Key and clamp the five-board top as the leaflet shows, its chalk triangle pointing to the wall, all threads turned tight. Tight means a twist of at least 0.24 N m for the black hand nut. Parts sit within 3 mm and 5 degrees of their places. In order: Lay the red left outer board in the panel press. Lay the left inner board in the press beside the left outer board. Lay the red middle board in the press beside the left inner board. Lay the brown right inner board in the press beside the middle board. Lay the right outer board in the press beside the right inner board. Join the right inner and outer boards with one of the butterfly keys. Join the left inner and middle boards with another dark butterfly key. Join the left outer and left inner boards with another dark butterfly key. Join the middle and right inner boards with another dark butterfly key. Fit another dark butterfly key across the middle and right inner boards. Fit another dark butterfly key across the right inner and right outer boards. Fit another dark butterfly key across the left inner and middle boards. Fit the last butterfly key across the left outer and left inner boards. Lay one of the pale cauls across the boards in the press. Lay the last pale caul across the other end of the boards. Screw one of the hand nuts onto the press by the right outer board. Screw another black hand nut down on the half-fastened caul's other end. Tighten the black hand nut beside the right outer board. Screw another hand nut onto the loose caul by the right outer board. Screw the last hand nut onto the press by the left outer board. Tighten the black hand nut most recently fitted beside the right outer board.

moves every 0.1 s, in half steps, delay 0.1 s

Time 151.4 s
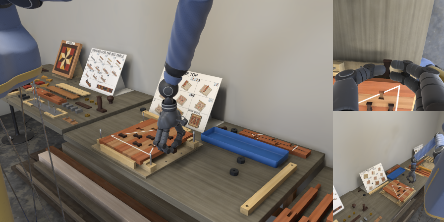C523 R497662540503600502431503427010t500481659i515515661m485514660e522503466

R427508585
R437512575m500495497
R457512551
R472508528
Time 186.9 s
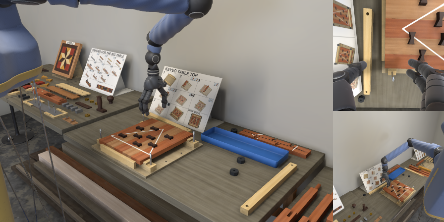C523 R484655636500600499428499431102t500433677i515558678m485557678e522520552

R545542565502506496500t500509500i500488500m500488500
R533548548t500509500i500488500m500488500
R516542524t500509500i500488500m500488500
R504530508t500509500i500488500m500488500
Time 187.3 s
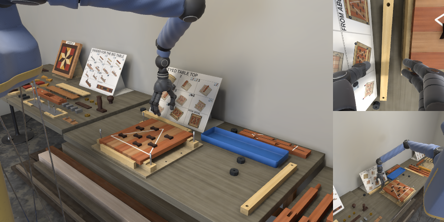C523 R494666650500600498426499433078t500443677i515544678m485544678e518525561

R498514498t500510500i500488500m500488500
Rt500511500i500494500m500494500
Rt500512500i500495500m500495500
R498498500t500512500
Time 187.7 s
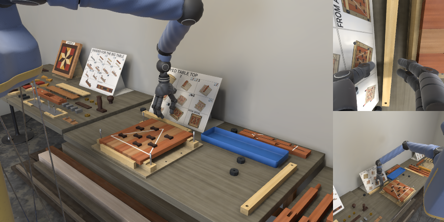C523 R494669650501600499426500433054t500456677i515532678m485532678e517527562

R498498500t500504500m500499500
Rt500508498i500492498m500492498
Rt500506500i500499500m500499500
Rt500511497i500494498m500493498
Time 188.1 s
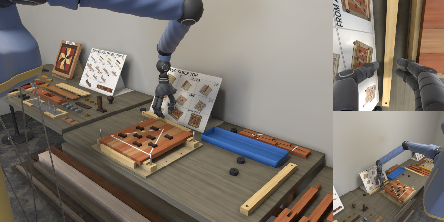C523 R494669651501600499426500433039t500465676i515527678m485527678e517527562

R498502498t500502501i500503501m500503501
R498520498
R498534498t500497501m500504501
R498534500i500502500
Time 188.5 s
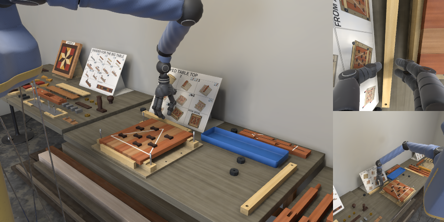C523 R494674650501600499426500433037t500469677i515529678m485529678e516529563

R500526498
R498516498
R498508498t500506500i500494500m500494500
R498502498t500502500i500499500m500499500
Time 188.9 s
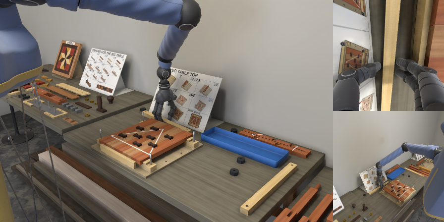C523 R494678650501600499426500433038t500469677i515529678m485529678e515532564

Rt500509497i500493498m500492498
Rt500504500i500496500m500495500
hold
Rt500504499i500497499m500496499
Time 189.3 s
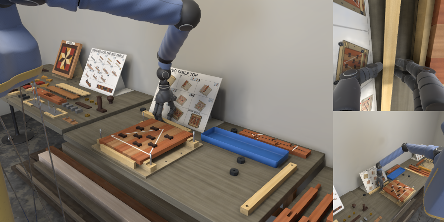C523 R494679650501600499426500433027t500475676i515525678m485524678e515532564

R498498500t500516494i500488496m500488496
Rt500526488i500480492m500479492
Rt500527487i500479492m500479491
Rt500528487i500477492m500477491
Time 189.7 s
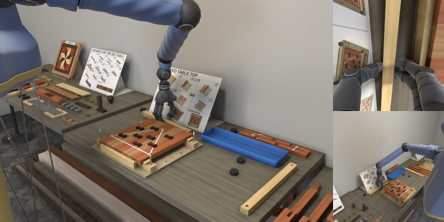C523 R494679650501600499426500433024t500477675i515523677m485523678e515532564

hold
Rt500527488
hold
R496492498
R496480496
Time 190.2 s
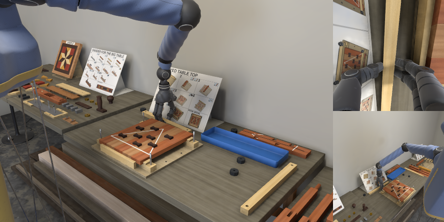C523 R494679650501600499426500433024t500477675i515523677m485523678e515532564

R494462492e508482492
R488440478e516468480
R479426460
R469422440
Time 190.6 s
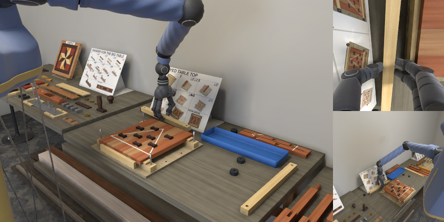C523 R492667646502600500426501433024t500477675i515523678m485523678e519525557

R461424425500498502500
R457428419
R455438415498498502500e521468436
R453454407
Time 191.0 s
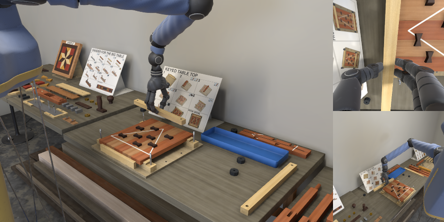C523 R483652628501600501427502432024t500477675i515523678m485523678e525518542

R449466403498496500500
R447480395
R447490393
R447498393498498502500e505500440
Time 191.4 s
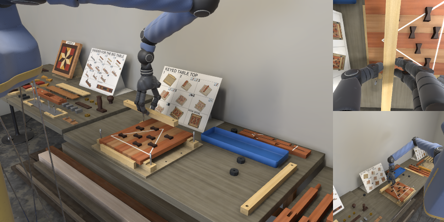C523 R472648605502600501428502431024t500477675i515523678m485523678e528516526

R447500397498496502500e503500444
R447502397e503500442
R447504393498498500500e503500442
R447506395498498500500
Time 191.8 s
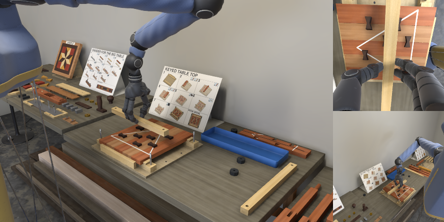C523 R461649582502600501430502429024t500477675i515523678m485523678e529516515

R447510399498496502500
R455512411
R463514426
R475512452
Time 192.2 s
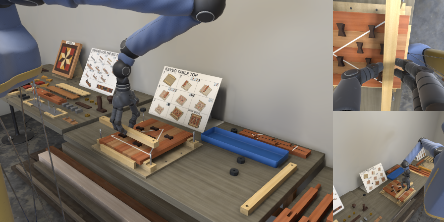C523 R451652563501600500431501428024t500477675i515523678m485523678e528519505

R486508474
R492502488500500500500
hold
R496496498
